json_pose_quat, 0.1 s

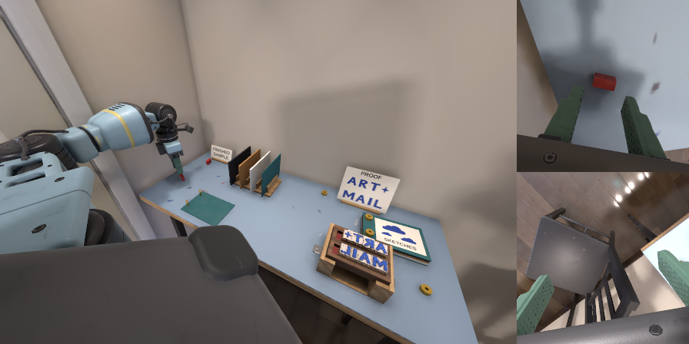R 388 -190 324, 0 0 -100, 0 100 0, 110. L 231 744 59, 1 0 -100, 7 -100 0, 41. Base. Head 57 35. Camera 173 74 453, 44 69 -57, 84 -54 0
{"right": {"position": [0.388, -0.190, 0.324], "rotation": [0.000, -0.001, -1.000, -0.001], "gripper": 0.110}, "left": {"position": [0.231, 0.744, 0.059], "rotation": [0.001, -0.999, -0.034, -0.004], "gripper": 0.041}, "base": [0.000, 0.000, 0.000], "head": [1.002, 0.608]}

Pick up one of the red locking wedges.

{"left": {"position": [0.231, 0.743, 0.054]}, "head": [1.000, 0.608]}
